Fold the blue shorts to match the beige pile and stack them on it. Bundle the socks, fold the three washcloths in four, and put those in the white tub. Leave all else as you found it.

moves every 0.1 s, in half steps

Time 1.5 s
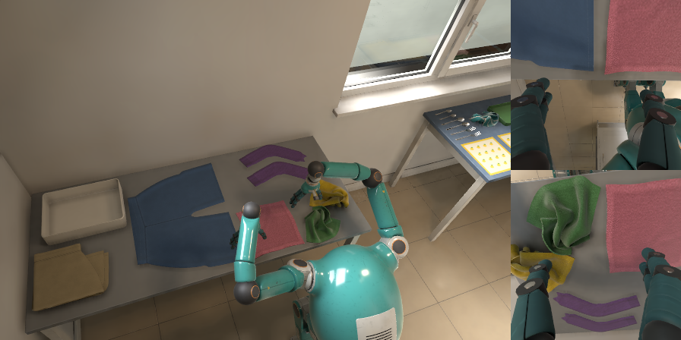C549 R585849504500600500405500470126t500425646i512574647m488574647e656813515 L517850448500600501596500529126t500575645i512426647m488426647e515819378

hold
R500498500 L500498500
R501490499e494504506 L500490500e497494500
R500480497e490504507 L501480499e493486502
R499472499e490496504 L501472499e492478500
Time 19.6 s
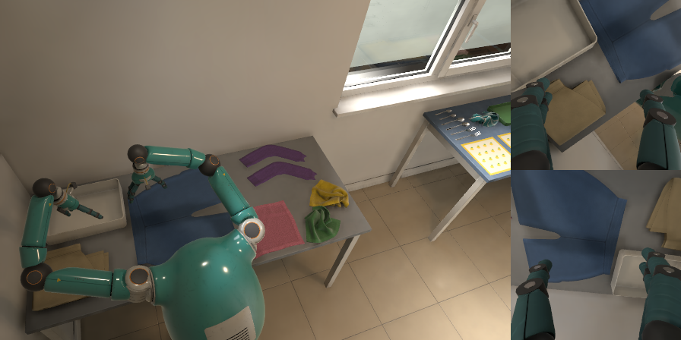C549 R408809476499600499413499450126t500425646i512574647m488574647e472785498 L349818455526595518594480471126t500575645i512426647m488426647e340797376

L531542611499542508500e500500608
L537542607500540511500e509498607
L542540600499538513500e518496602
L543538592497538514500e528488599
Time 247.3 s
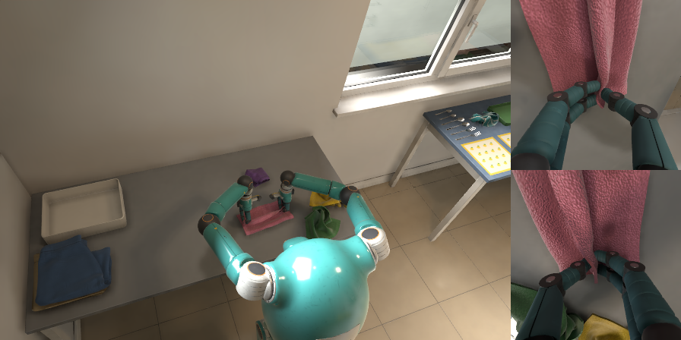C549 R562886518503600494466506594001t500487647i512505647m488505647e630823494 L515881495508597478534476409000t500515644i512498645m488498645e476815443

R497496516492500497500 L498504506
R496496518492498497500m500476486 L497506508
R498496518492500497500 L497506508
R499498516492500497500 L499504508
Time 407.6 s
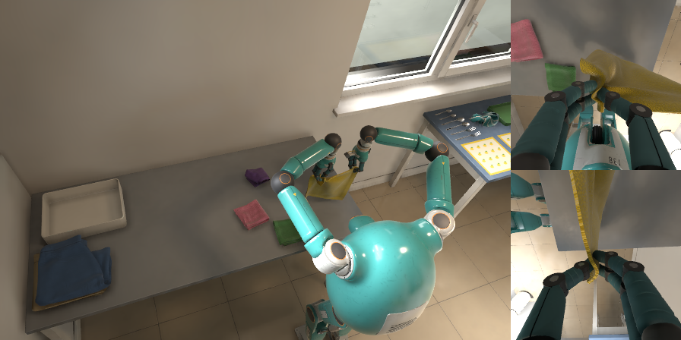C549 R640820533500600500466500594000t500493645i512503647m488503647e713767517 L600819519500600500594500535000t500510645i512494647m488494646e546772468

hold
hold
E501504
E503524
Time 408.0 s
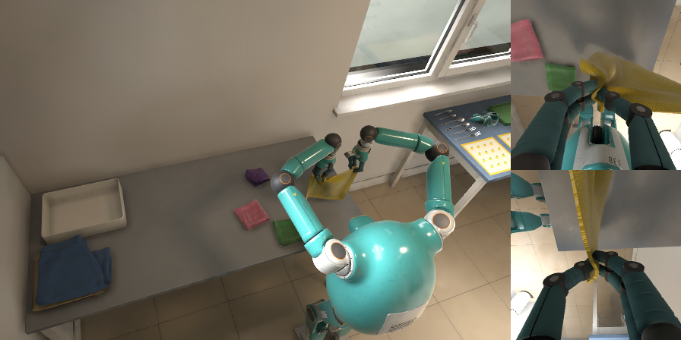C549 R640820533500600500466500594000t500493645i512503647m488503647e713767517 L600819519500600500594500535000t500510645i512494647m488494646e546772468

E506554
E509580
E510590
E508577
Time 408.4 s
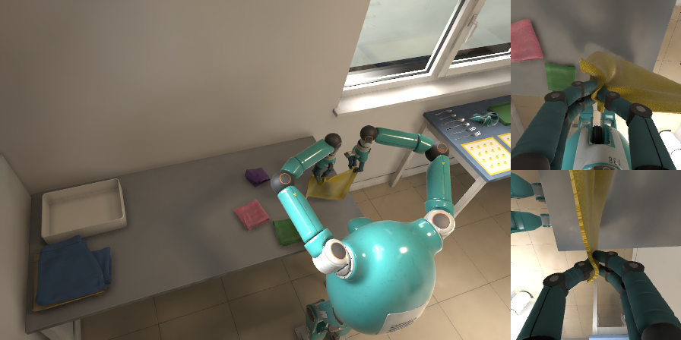C549 R640820533500600500466500594000t500493645i512503647m488503647e713767517 L600819519500600500594500535000t500510645i512494647m488494646e546772468

E505549
hold
hold
hold
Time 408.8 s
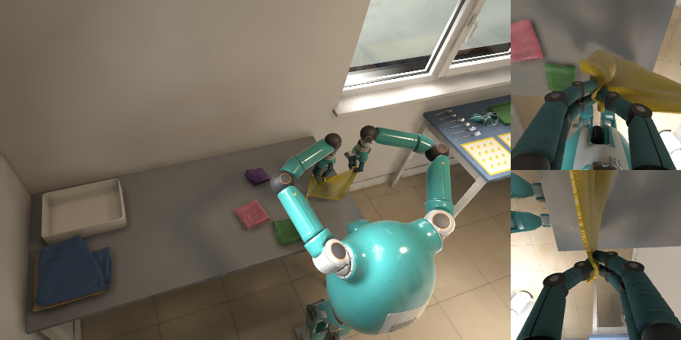C549 R640820533500600500466500594000t500493645i512503647m488503647e713767517 L600819519500600500594500535000t500510645i512494647m488494646e546772468

hold
hold
hold
hold
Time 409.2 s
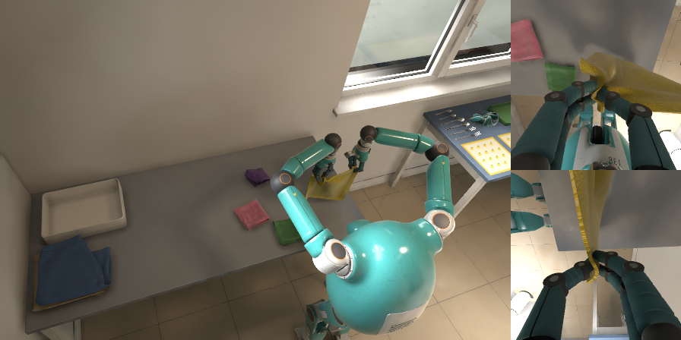C549 R640820533500600500466500594000t500493645i512503647m488503647e713767517 L600819519500600500594500535000t500510645i512494647m488494646e546772468

B498500500
B489500500
B474499499
B461499499
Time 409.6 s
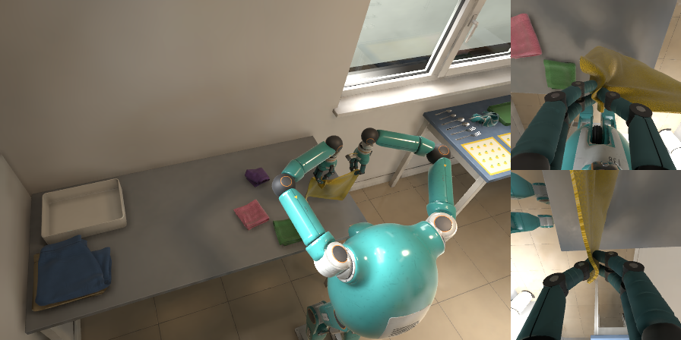C549 R642820528501600499466501594000t500493645i512503647m488503647e715767512 L602820514501600500594500534000t500510645i512494647m488494646e547772463

B456499499
B461499500
B476499500
hold
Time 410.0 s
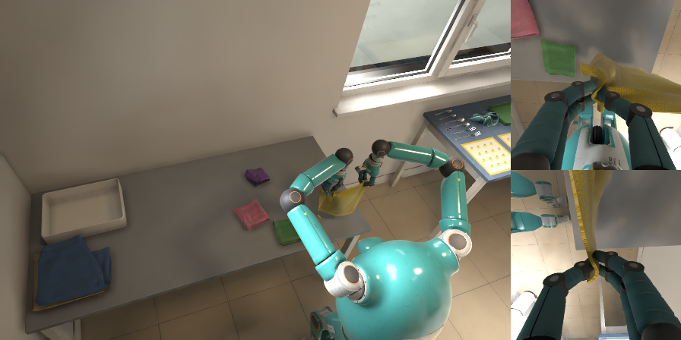C549 R648819512500600500466500594000t500493645i512503647m488503647e720767497 L608819498500600501594500534000t500510645i512494647m488494646e553771448

hold
hold
hold
hold
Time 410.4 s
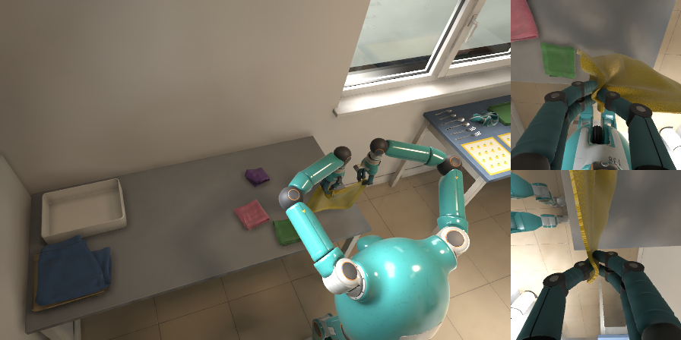C549 R647820514500600500466500594000t500493645i512503647m488503647e720767498 L607819500500600500594500534000t500510645i512494647m488494646e553772449

hold
hold
hold
hold
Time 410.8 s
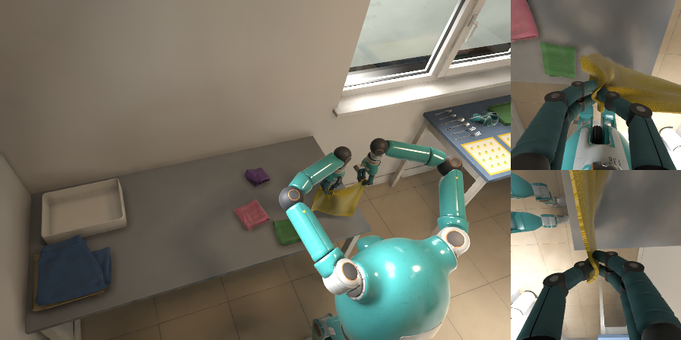C549 R647820514500600500466500594000t500493645i512503647m488503647e720767498 L607820500500600500594500534000t500510645i512494647m488494646e553772449

hold
hold
hold
R502502492 L502502492
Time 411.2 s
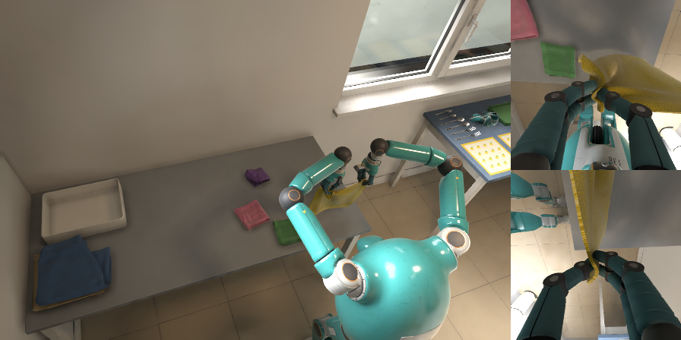C549 R647820514500600500466500594000t500493645i512503647m488503647e720767497 L607819500500600500594500534000t500510645i512494647m488494646e553772449

R505502483 L506502481
R508500473 L506500471
R508500467 L508500465
R509500461 L510502459
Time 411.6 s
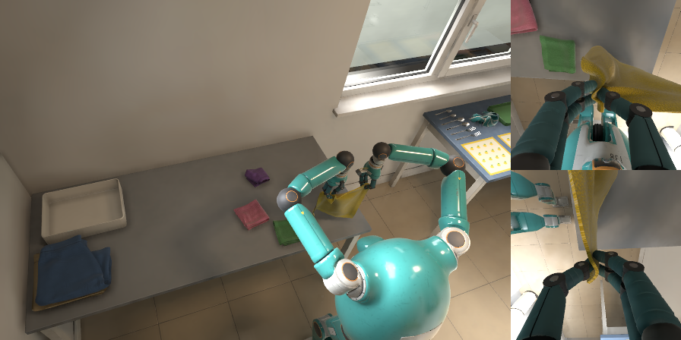C549 R649820509500600500466500594000t500493645i512503647m488503647e723767497 L608820494500600501594500534000t500510645i512494647m488494646e551771447

R510500457 L511504455
R510500457 L511504453
R510502457 L511506453
R510504457 L511508455
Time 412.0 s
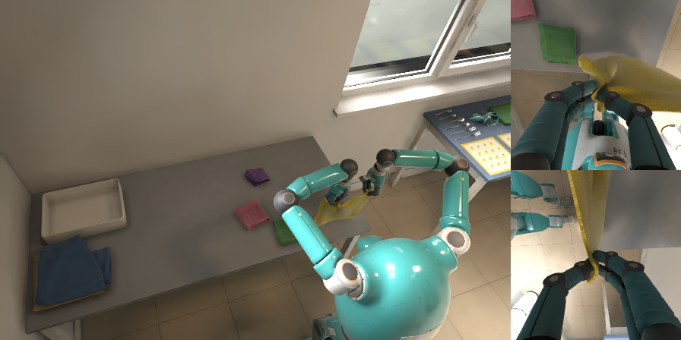C549 R651820500500600500466500594000t500493645i512503647m488503647e726766496 L611821484500600501594500534000t500510645i512494647m488494646e548771445

R510506459 L511510455
R509510463 L510518459
R507516469 L508526467
R501524490 L499532489
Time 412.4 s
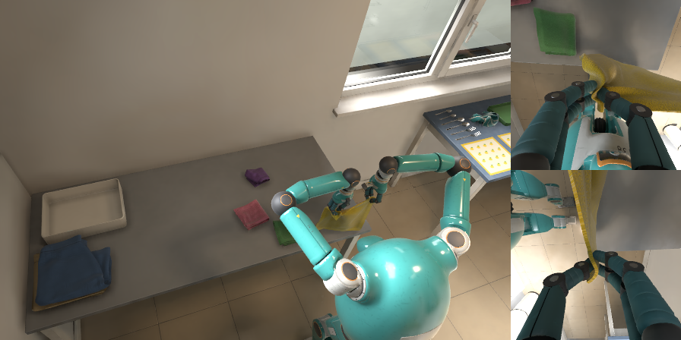C549 R653823491500600500466500594000t500493645i512503647m488503647e728766495 L613825475500600501594500534000t500510645i512494647m488494646e546772444

R496530515 L494534513
R491530531e494512507 L490534528
R489530537e492512506 L488530536
R489526538 L487526538
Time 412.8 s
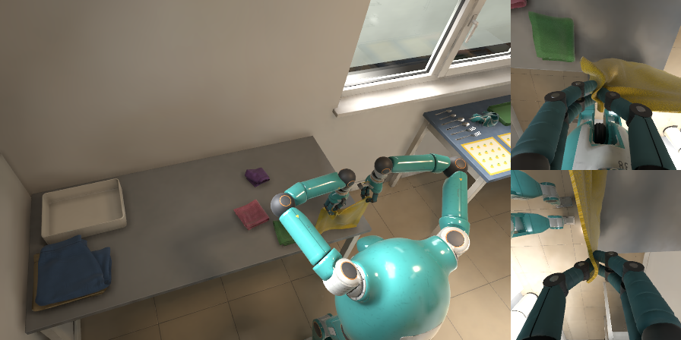C549 R651830498500600500466500594000t500493645i512503647m488503647e726769497 L611832482500600500594500535000t500510645i512494647m488494646e546776445

R491524539 L489522538
R488522540 L488522540
R488520542 L486522542
R488518542 L486520542
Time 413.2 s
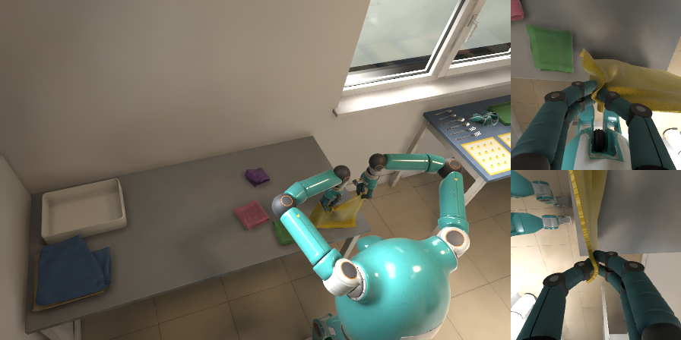C549 R648834507500600499466501594000t500493645i512503647m488503647e723773498 L608837491500600500594500534000t500510645i512494647m488494646e547780447

R488518542 L486516542
R490514541 L486512540
R489510537 L488510534
R492506529 L490508528
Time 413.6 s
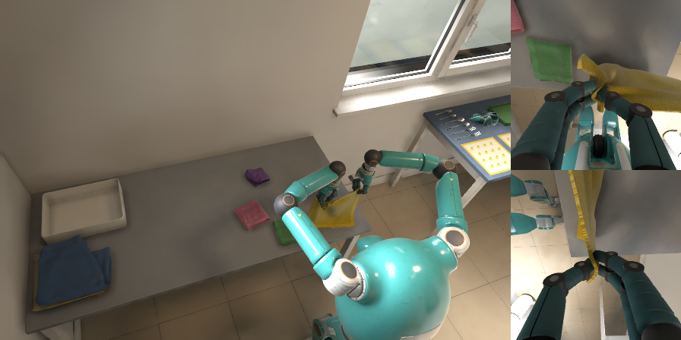C549 R646837515500600499466501594000t500493645i512503647m488503647e720775500 L606839499500600500594500535000t500510645i512494647m488494646e549782449

R494506521 L492506521
R497502512 L497502512
R501500504
hold
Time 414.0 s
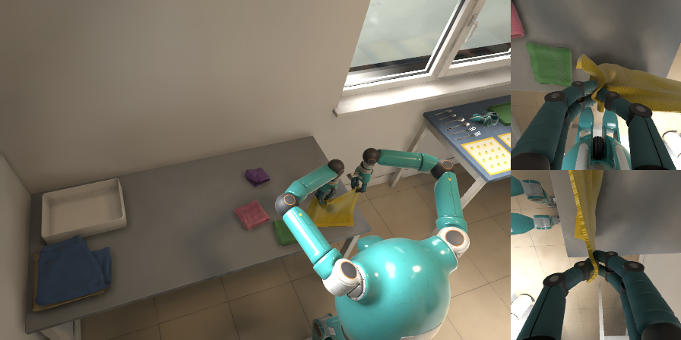C549 R645837517500600500466500594000t500493645i512503647m488503647e718776500 L605840501500600500594500535000t500510645i512494647m488494646e550783450

hold
L498500499
R500500500
hold
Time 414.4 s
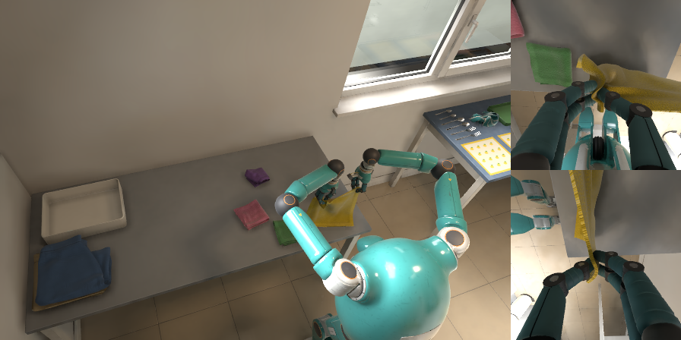C549 R645838517500600500466500594000t500493645i512503647m488503647e718776500 L605840501500600500594500535000t500510645i512494647m488494646e550783449

hold
hold
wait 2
R501506502500502500500 L499506504499504502500
R501512504500506500500 L500514508499508502500
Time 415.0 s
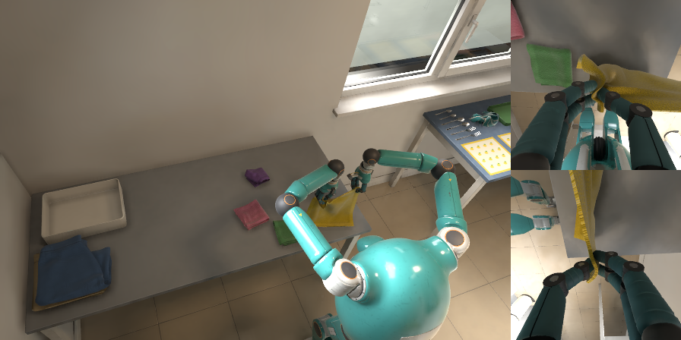C549 R645838517500600500467500594000t500493645i512503647m488503647e718776500 L605841501500600500594500533000t500510645i512494647m488494646e551783450

R502520509500510500500 L501522513500510500500
R503524511500514500500 L499526516500512500500
R502528513500516500500e498506501 L499530518500516500500
R502528515502516501500 L500532523500518500500
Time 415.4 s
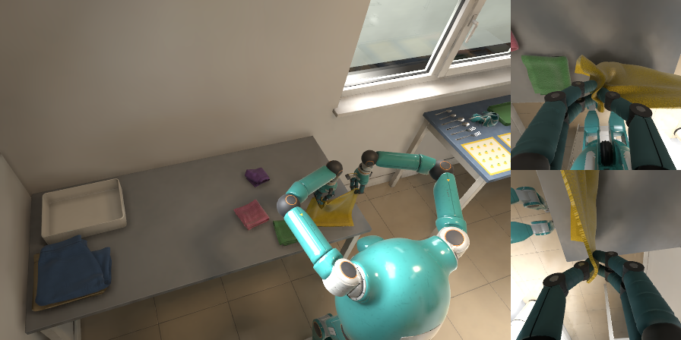C549 R645843519500600499476501597000t500493645i512503647m488503647e718778501 L605846505500600500597500525000t500510645i512494647m488494646e553786451

R500530515502518501500 L500534523500518500500
R500532515500518500500 L498534520500518500500
R501532517500514500500 L498534522500516500500
R501530517500512500500 L500534523500514500500
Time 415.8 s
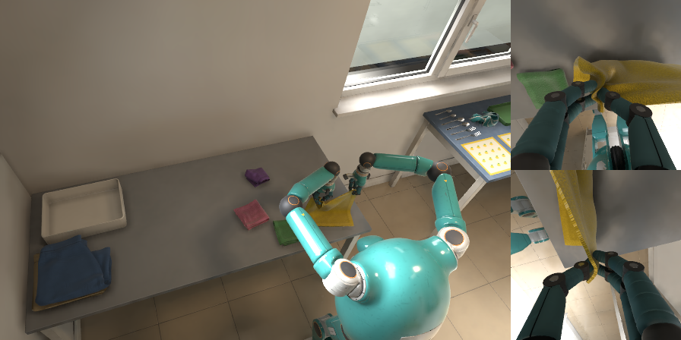C549 R645850523500600500489500599000t500493645i512503647m488503647e717782501 L605854510500600500599500511000t500510645i512494647m488495646e556791453

R499528516 L498534520
R499528518 L498534520
R499528518 L498534522
R499528518 L498534522
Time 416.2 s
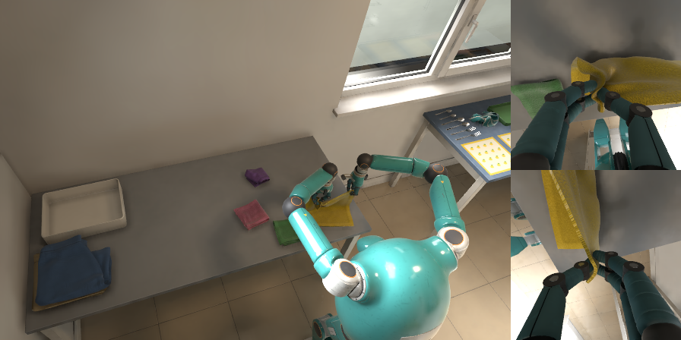C549 R645856526500600500491500600000t500493645i512503647m488503647e715786502 L605861514500600500600500509000t500510645i512494647m488495646e559795455

R501526519 L498530520
R499524516 L499526518
R498518514 L498522514
R499514510 L497518510
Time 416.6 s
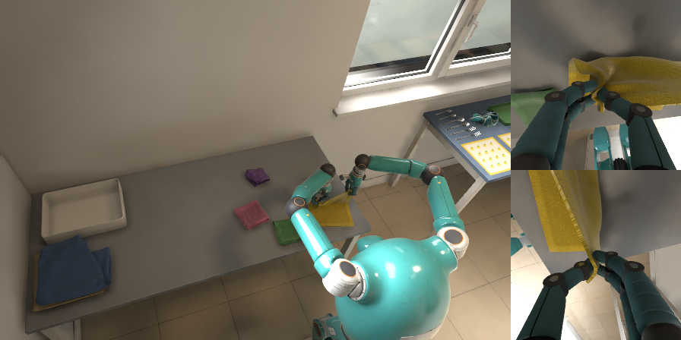C549 R645861530500600500491500600000t500493645i512503647m488503647e713789502 L604867518500600500600500509000t500510645i512494647m488495646e563798457

hold
hold
R500500500 L500500500
hold
hold
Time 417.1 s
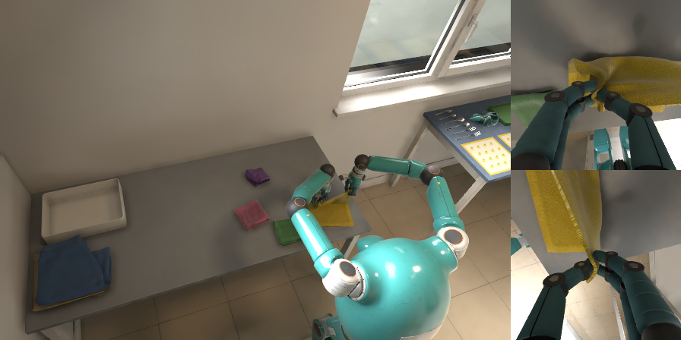C549 R645862531500600500491500600000t500493645i512503647m488503647e713790502 L604868519500600500600500509000t500510645i512494647m488495646e563799457

R502500494502500499500 L499502496501502502500
R501500488 L498504493501502504500
R501502482504500501500 L498504491499500504500
R500504477506502502500 L498506487498500506500
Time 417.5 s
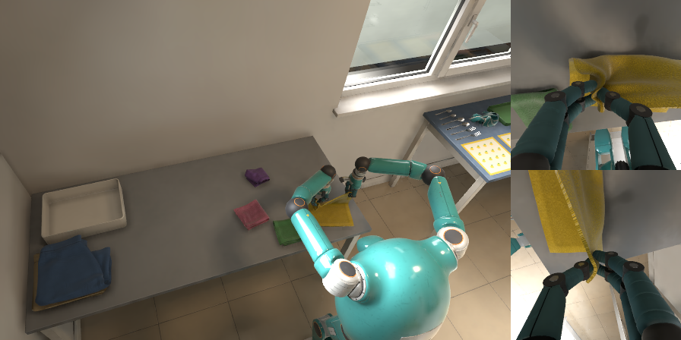C549 R645862528499600502491498600000t500493645i512503647m488503647e714789502 L604868517498600500600502509000t500510645i512494647m488495646e563799457

R502508471508502500500e511488499 L498508485500500508500
R501508469508500500500 L496508484500500508500
R499508468508500500500 L496508484500500508500
R500510471508500500500 L496510486499500510500
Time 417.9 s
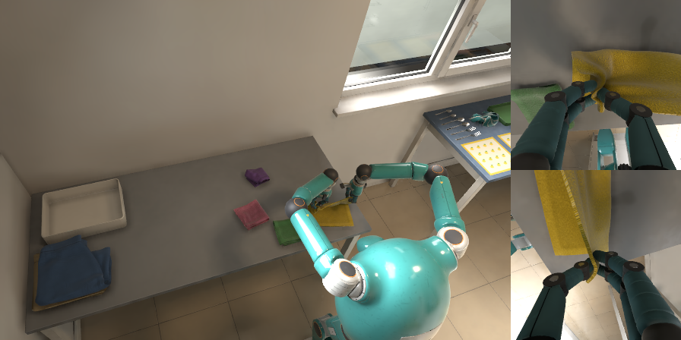C549 R645864522499600508491492599000t500493645i512503647m488503647e716787502 L603870514492600500599508509000t500510645i512494647m488495646e562799457

R500512471510500501500 L498510487499500510500
R502516471512500501500 L498510487499500512500
R502518471514500502500 L498510487499500512500
R501518473515500500500 L499510487499502512500
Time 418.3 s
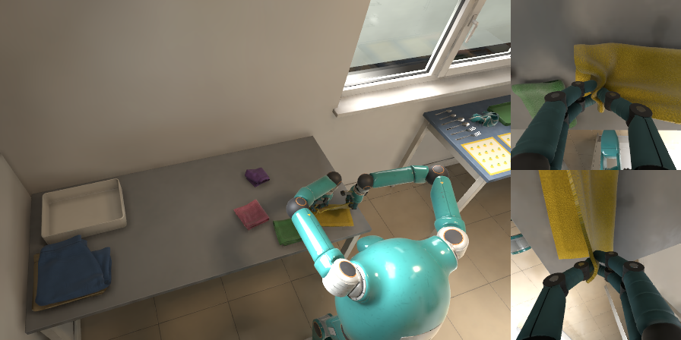C549 R645868515498598518492481598000t500493645i512503647m488503647e718788502 L603873511483599499598517509000t500510645i512494647m488495646e564799457

R501520473513500499500 L499512487498502514500
R501522475513500499500 L499512489498500514500
R501524475514500502500 L499512489498500514500
R500524477514500502500 L499514487500500515500
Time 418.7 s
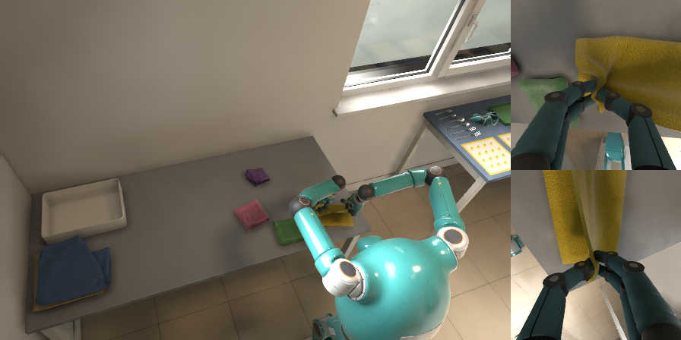C549 R644872510497596528492472596000t500493645i512503647m488503647e717790502 L603875509473596498596527509000t500510645i512494647m488495646e567799459

R502526478515500500500 L499516487500500515500
R504526480515500500500 L499516489498500514500
R503526482515500500500 L499516489498500514500
R504524487513500499500 L498514491499500512500
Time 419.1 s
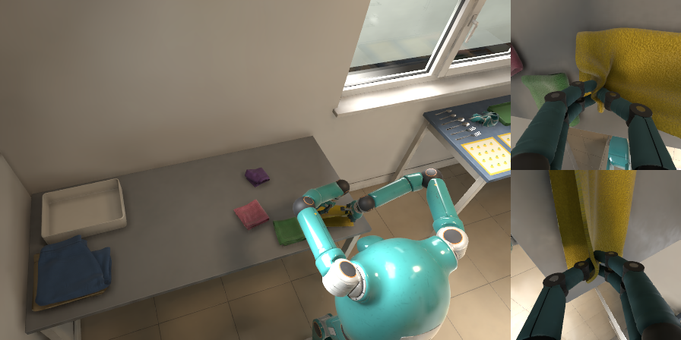C549 R645877507496592538492462592000t500493645i512503647m488503647e714794502 L603879506464593497593536508000t500509645i512493647m488494646e571801460

R503518488508500500500e487510501 L498512493499500510500
R503514490506500500500 L497508495500500508500
R501508496 L497506497
hold
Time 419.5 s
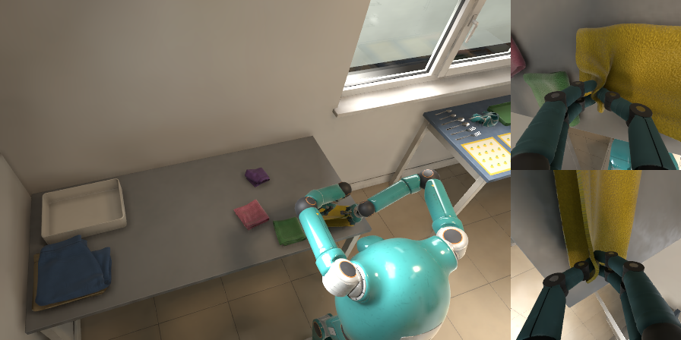C549 R644880505495591542492458590000t500493645i512503647m488503647e712796502 L603880505460591497591540508000t500509645i512493647m488494646e573802461

R504502501
hold
Ri500477487m500475486 Lt500472483
Rt500517489i500488492m500488491 Lt500484490i500512492m500511493
R502500499t500492498i500512499m500511498 L496500501501500498500t500508499i500489499m500488499
R503500497t500475500i500521500m500523499 Lt500525501i500474500m500473500
R503500497498500499500t500471502i500529501m500530501 L498500499499500496500t500528502i500470501m500470501
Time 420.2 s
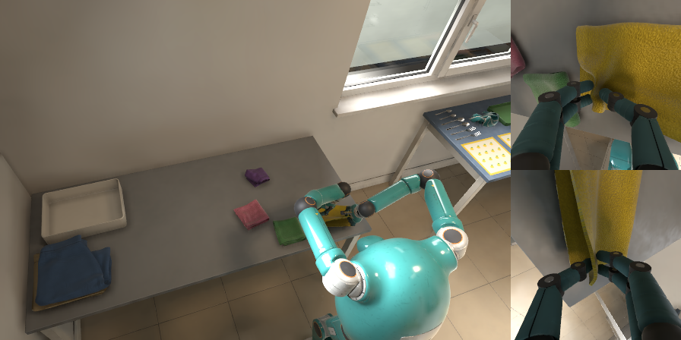C549 R645880505496591542492458590010t500485644i512512646m488512645e712796502 L602880505460592497591540509017t500518644i512484646m488484646e572801460

R501500498t500478501i500523501m500523501 Lt500521501i500478500
R499500498498500499500t500492500i500512500m500512500 L502498501501500496500t500508500i500491499m500490500
R499500498m500504500 Lm500497500
R499498498498500499500 L498498499501500498500
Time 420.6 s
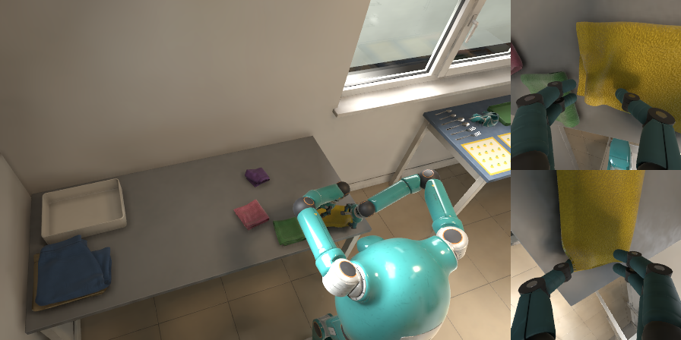C549 R645880504496591541492459591051t500465645i512533647m488533647e712796502 L602880505463593497592537509057t500538645i512464646m488464647e571801460

R499498496 L500500500499500496500
R501498496498500499500 L500500500
L500500500501500496500
R499498498498500499500
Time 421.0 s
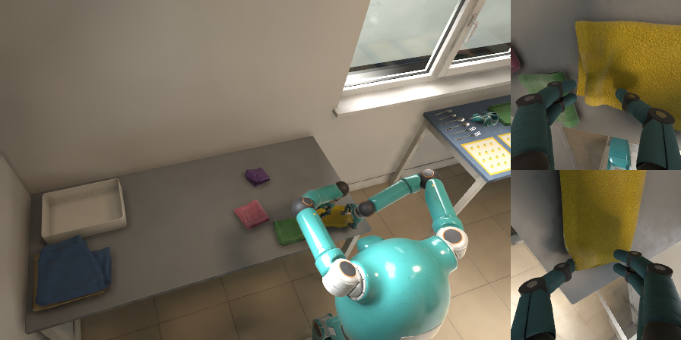C549 R645879503496592539492460591051t500465645i512533647m488533647e712796502 L602880505465594497593535509057t500538645i512464646m488464647e570801459

L500498500501500498500
R499500498498500499500 L500498500499500496500
R501500496
L500500500501500498500
